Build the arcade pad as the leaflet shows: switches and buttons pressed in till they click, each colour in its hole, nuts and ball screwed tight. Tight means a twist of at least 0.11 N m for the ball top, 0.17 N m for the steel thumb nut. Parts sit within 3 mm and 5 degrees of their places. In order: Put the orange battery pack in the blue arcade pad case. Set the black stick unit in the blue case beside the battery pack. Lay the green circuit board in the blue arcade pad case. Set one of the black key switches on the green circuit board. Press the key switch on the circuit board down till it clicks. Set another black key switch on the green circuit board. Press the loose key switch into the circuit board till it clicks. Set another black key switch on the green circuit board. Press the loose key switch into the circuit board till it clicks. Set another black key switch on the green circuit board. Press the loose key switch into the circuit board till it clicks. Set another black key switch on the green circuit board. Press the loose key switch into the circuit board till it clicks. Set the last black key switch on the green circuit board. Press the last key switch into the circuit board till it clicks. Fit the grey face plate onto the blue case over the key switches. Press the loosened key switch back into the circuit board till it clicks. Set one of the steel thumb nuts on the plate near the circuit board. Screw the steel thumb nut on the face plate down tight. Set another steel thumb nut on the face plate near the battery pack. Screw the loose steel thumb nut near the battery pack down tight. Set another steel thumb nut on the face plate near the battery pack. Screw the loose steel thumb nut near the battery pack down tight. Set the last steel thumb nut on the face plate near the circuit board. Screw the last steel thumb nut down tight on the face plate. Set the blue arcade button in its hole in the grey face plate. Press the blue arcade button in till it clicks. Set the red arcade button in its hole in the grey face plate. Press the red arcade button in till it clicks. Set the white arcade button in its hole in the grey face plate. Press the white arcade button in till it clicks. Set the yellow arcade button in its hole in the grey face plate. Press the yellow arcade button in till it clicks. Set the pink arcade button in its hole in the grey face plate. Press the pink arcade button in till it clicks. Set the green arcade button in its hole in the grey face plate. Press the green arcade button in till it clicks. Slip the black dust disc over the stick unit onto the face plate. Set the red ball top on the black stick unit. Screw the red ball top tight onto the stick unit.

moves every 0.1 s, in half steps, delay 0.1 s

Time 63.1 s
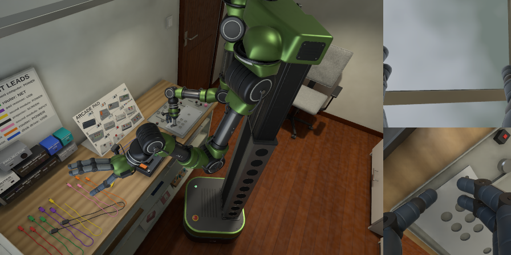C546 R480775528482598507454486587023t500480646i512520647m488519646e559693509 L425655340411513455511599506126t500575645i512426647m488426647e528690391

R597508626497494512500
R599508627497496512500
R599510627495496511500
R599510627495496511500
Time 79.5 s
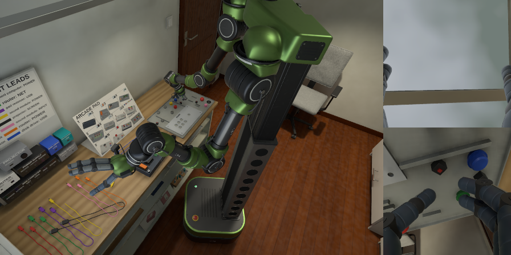C546 R495780604511591541420484558026t500478646i512521647m488521647e529687536 L425655340411513455511599506126t500575645i512426647m488426647e528690391

R504554497
R504554497
R503538499
hold
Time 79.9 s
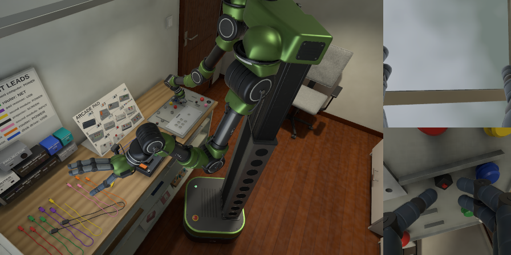C546 R495788603512591541421484559023t500480646i512519647m488520647e525684540 L425655340411513455511599506126t500575645i512426647m488426647e528690391

hold
Rt500499500
hold
hold
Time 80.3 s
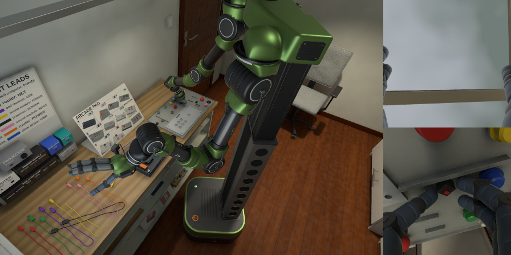C546 R496789603512591541421484559022t500480646i512519647m488520647e523683542 L425655340411513455511599506126t500575645i512426647m488426647e528690391

Rt500504500i500496500m500496500
Rt500505500i500495500m500495500
Ri500495500m500495500
Rt500505500i500495500m500495500
Rt500505500i500495500m500495500
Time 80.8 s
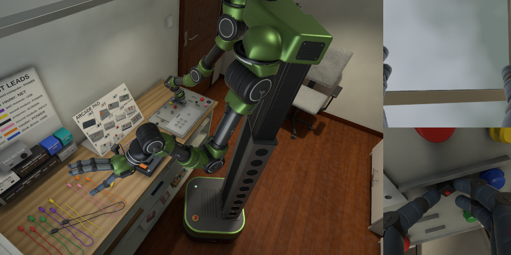C546 R496790603512591541421484559014t500484645i512515647m488516647e523683542 L425655340411513455511599506126t500575645i512426647m488426647e528690391

Rt500501499i500498499m500499499
Rt500504498i500496498m500498499
Rt500505497i500494497m500498498
R501496498t500503498i500496498m500499499
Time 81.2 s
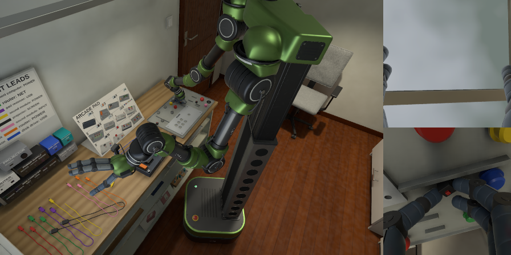C546 R496790603512591541421484559011t500486645i512515647m488512646e523683542 L425654340411513455511599506126t500575645i512426647m488426647e528690391

R501478498t500502500i500496499
R499458493500496500500t500501500m500501501
R493436472500480500500
R487426443500462500500
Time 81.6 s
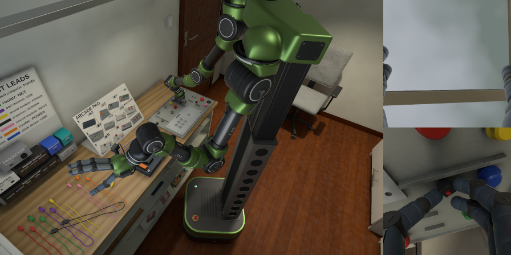C546 R495787603511591541420484558010t500486645i512515647m488511645e525684540 L425654340411513455511599505126t500575645i512426647m488426647e528690391

R476440407500436500500
R468460381500418500500t500503499i500495498m500498499
R461482362500404500500t500504499i500494498
R459492357502398501500t500505498m500498499
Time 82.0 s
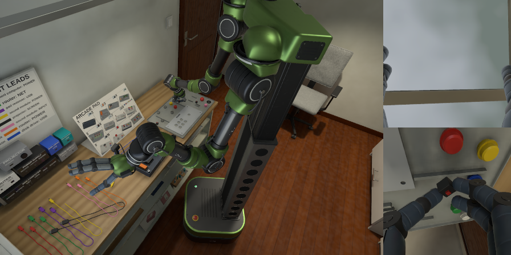C546 R491778592500591542407484534010t500486645i512515647m488512646e537691524 L425654340411513455511599505126t500575645i512426647m488426647e528690391

R458498356502396501500m500498499
R457498358500394500500i500493498
R457500358500394500500m500499500
R456500360500394500500
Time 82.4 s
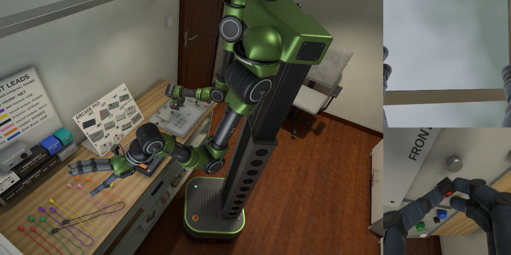C546 R484777569478591536403484480008t500487645i512515647m488510645e553693512 L425655339411513455511599506126t500575645i512426647m488426647e528690391

R456500360499394502500
R454500359499396502500
R454500359499394502500
R454500359499394502500
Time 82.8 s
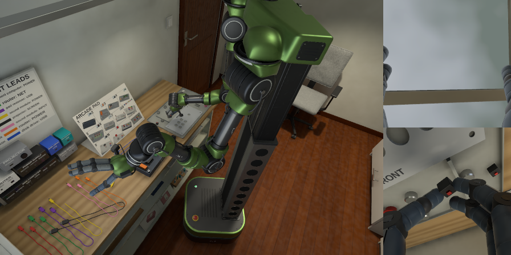C546 R476777547462591519429485431007t500487644i512515647m488509645e564692510 L425655339411513455511599506126t500575645i512426647m488426647e528690391

R451498360497394501500
R451500360497394501500
R450498359497396501500
R450498359499396502500
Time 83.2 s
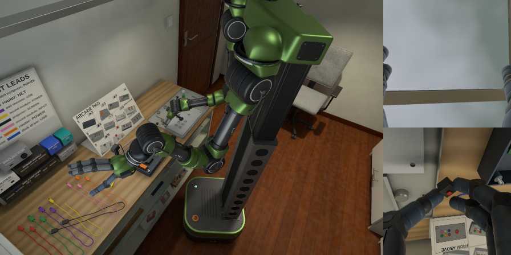C546 R469777524458591495477485404007t500487644i512515647m488509645e568692513 L425655339411513455511599506126t500575645i512426647m488426647e528690391

R448498358499396502500i500492497
R449502361497396501500
R453512371497404501500
R457522389497416501500
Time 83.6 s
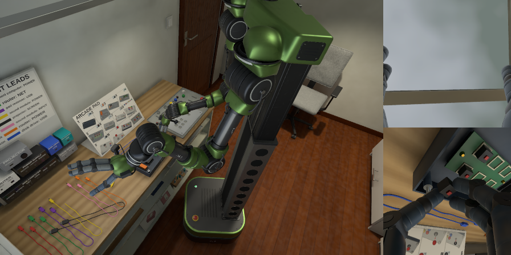C546 R461777501468591474532485407007t500487644i512515647m488509645e564692514 L425655339411513455511599506126t500575645i512426647m488426647e528690391

R472536423499442502500
R483542457499466502500
R493534481
R498520495
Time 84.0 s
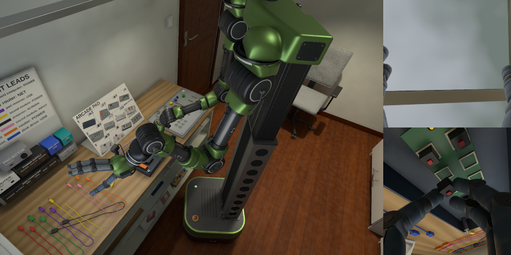C546 R456782486479591464564485425007t500487644i512515647m488509645e556693513 L425655339411513455511599506126t500575645i512426647m488426647e528690391

R503508499t500501500i500493497m500501500
Ri500495498m500502501
Rt500501500
hold
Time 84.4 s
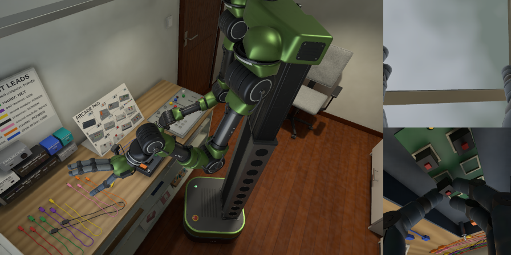C546 R456784486480591463566485426009t500486645i512514647m488510645e554693513 L425655339411513455511599506126t500575645i512426647m488426647e528690391

R502500501498502499500
R501500503498514495500
R500500504498526490500
R498498504498530490500
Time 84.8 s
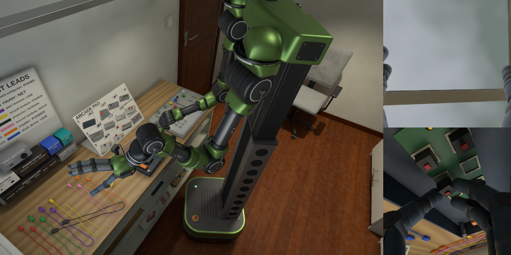C546 R456784486480591463564484425009t500486645i512514647m488511646e554693512 L425655339411513455511599506126t500575645i512426647m488426647e528690391

R498500504498526490500
R501502503499518493500
R502506501
R502508501
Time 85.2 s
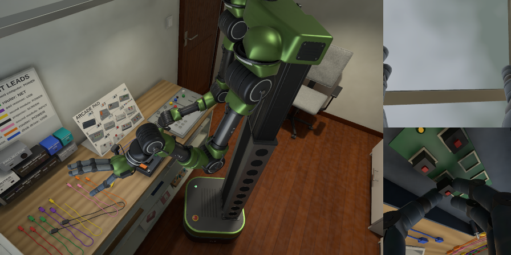C546 R455785486479591465552480417009t500486645i512514647m488511646e551693512 L425655339411513455511599506126t500575645i512426647m488426647e528690391

R502510501
hold
hold
hold
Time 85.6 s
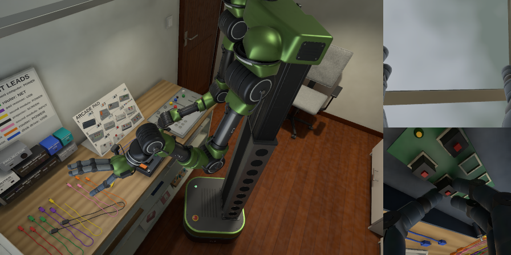C546 R455786486480592465550479416009t500486645i512514647m488511646e550693512 L425655339411513455511599506126t500575645i512426647m488426647e528690391

R502500501
hold
hold
Rt500501500i500498499
R502498501t500499500i500499500
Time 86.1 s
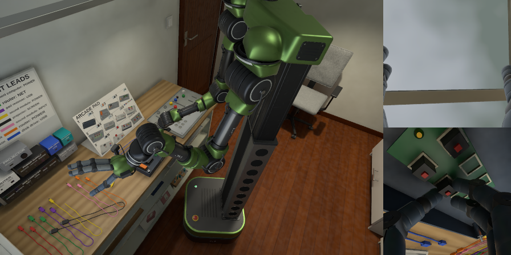C546 R455786486480592465550479416009t500486645i512514647m488511646e550693512 L425655339411513455511599506126t500575645i512426647m488426647e528690391

R502496501t500498500i500501500m500502500
R502494501t500497500i500503500m500503500
R502486501t500497500i500503500m500504500
R502478501m500504500
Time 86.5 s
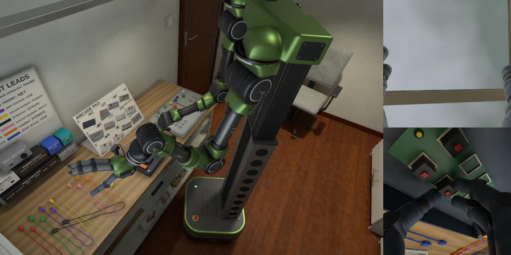C546 R455786486480592465550479416013t500484645i512515647m488512646e551693512 L425655339411513455511599506126t500575645i512426647m488426647e528690391

R504472495505500494500
R507470490515500483500t500499500m500503501
R512478479531502462500
R514486471543502447500
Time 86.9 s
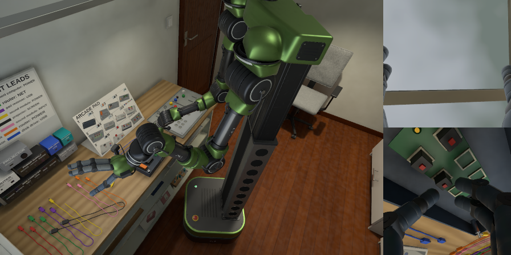C546 R456782486482593468550480416018t500482645i512518647m488516646e551693512 L425655339411513455511599506126t500575645i512426647m488426647e528690391

R512496475537502454500
R508502484
R507514494
R506524501
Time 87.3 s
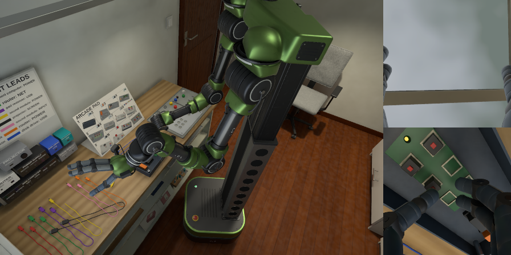C546 R458781482504599486545486412019t500482645i512518647m488517647e538692506 L425655339411513455512599506126t500575645i512426647m488426647e528690391

R506532501
R506540501
R506538501t500496502
R507532499
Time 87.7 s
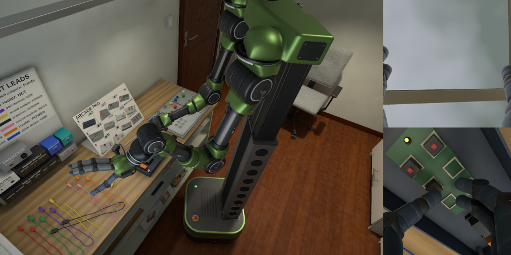C546 R458783483505599489545488411015t500485643i512518647m488517647e535691505 L426654340411512455511599506126t500575645i512426647m488426647e528690391

R508514497t500492505
R509494495t500490506
R509480495t500489507
R507472499t500489506
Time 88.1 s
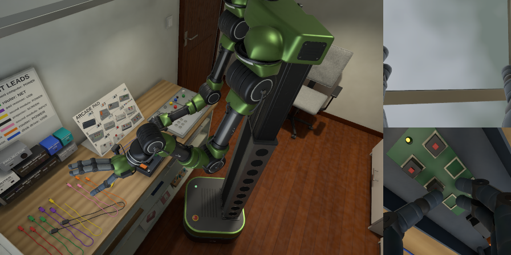C546 R458783483505599489545488411015t500486643i512518647m488517647e535691505 L425655339411513455511599506126t500575645i512426647m488426647e528690391

R506466501
R505464503t500498500
R504474502t500504498
Rt500505497
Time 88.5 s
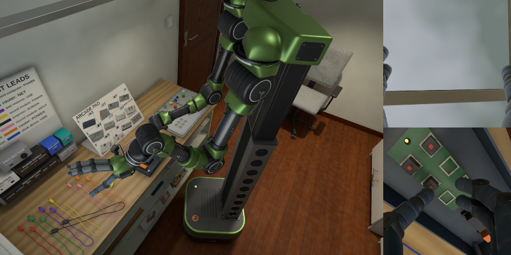C546 R458779482506599488545486412025t500476649i512518647m488517647e538692506 L425655339411513455511599506126t500575645i512426647m488426647e528690391

Rt500504498
hold
hold
hold
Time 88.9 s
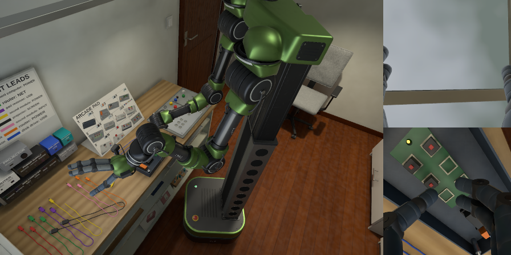C546 R458777482506599488545486412020t500481646i512518647m488517647e538692506 L425655339411513455511599506126t500575645i512426647m488426647e528690391

R502498501
hold
R501498503
R501498503
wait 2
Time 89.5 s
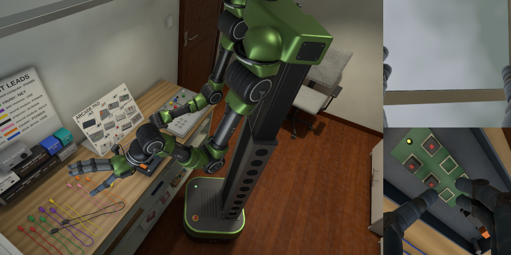C546 R458777482506599488545486412020t500481646i512518647m488517647e538692506 L425655339411513455511599506126t500575645i512426647m488426647e528690391

hold
R513500519500510500500t500499500i500502500m500502500
R525500541502522501500
R543502573503538499500m500502500
R556502597504550500500
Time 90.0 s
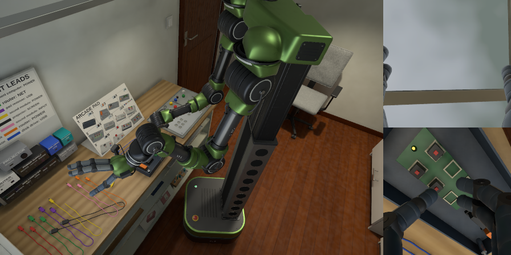C546 R460777486505599488539487409022t500480646i512519647m488519647e540692507 L425655339411513455511599506126t500575645i512426647m488426647e528690391

R568502618504560500500
R573502630504566500500
R577502636504570500500
R579502637504572500500
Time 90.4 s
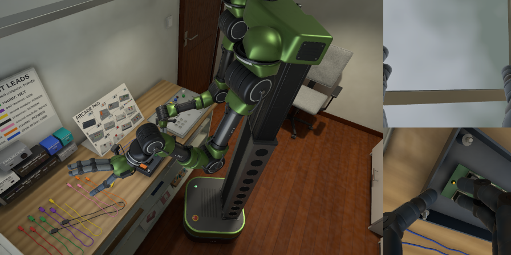C546 R470777504501599488508488401023t500480646i512520647m488519647e549693511 L425655339411513455511599506126t500575645i512426647m488426647e528690391

R579504637504572500500
R579504637507572499500
R579504637505572498500
R578504639506572496500
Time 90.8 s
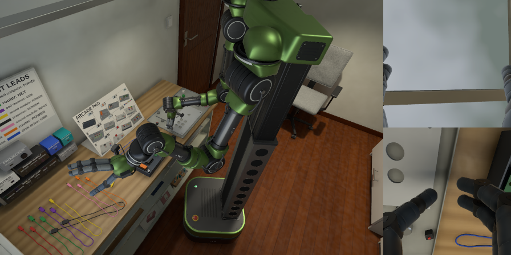C546 R482778526497599490469490405023t500480646i512520647m488519647e559693512 L425655339411513455511599506126t500575645i512426647m488426647e528690391

R578504639506572496500
R578504639506572496500
R579502637506572496500
R578502639506572496500
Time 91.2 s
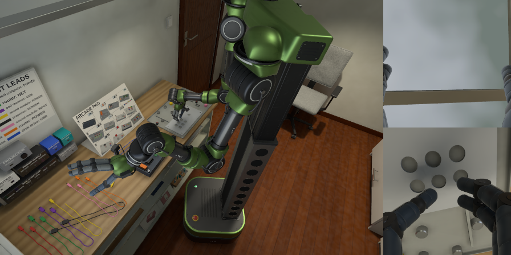C546 R493779547496600494435492424023t500480646i512520647m488519647e561693509 L425655339411513455511599506126t500575645i512426647m488426647e528690391

R578502639504572495500
R578504639504572495500
R577504641503572495500
R577504641503572495500
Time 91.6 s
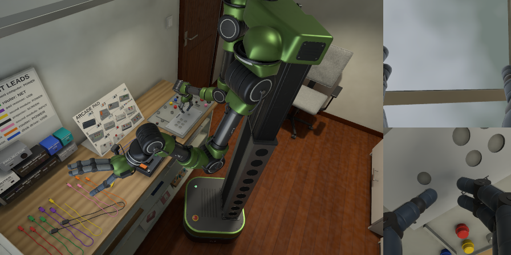C546 R505779569495600497411494455023t500480646i512520647m488519647e555693510 L425655339411513455511599506126t500575645i512426647m488426647e528690391

R577502641503572493500
R578502639503572493500
R574502634503568495500
R568500623501562494500
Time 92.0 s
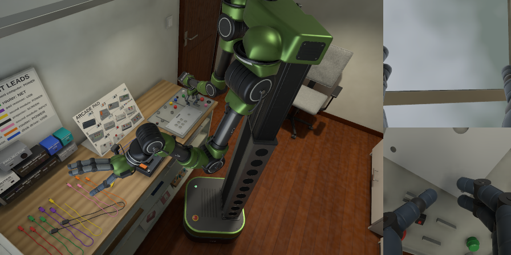C546 R517780591497600499400497492023t500480646i512520647m488519647e546692521 L425655340411513455511599506126t500575645i512426647m488426647e528690391

R556500602500552496500
R544498576500540496500
R529498547
R516498523501512498500
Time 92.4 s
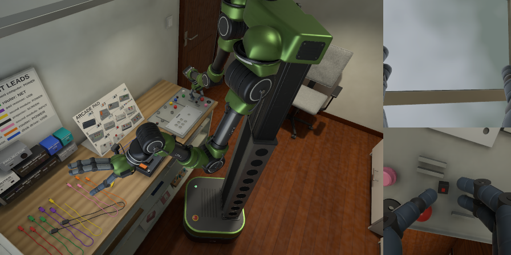C546 R525780607499600499402499520023t500480646i512520647m488519647e541689538 L425654340411513455511599505126t500575645i512426647m488426647e528690391

hold
hold
hold
hold
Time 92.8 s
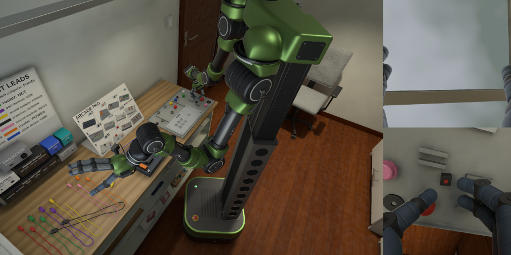C546 R526780609500600500403500523023t500480646i512520647m488519647e540688541 L425655340411513455511599506126t500575645i512426647m488426647e528690391

hold
hold
hold
R501500498
hold
hold
R501498498
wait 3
R504518497
R504538495502502501500
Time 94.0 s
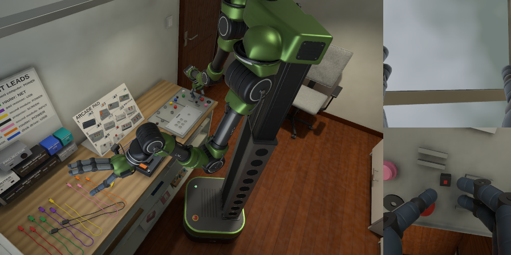C546 R526780608500600500403500523023t500480646i512520647m488519647e540688541 L425654340411513455511599505126t500575645i512426647m488426647e528690391

R504552495
R504552497
R503538499
R503520499
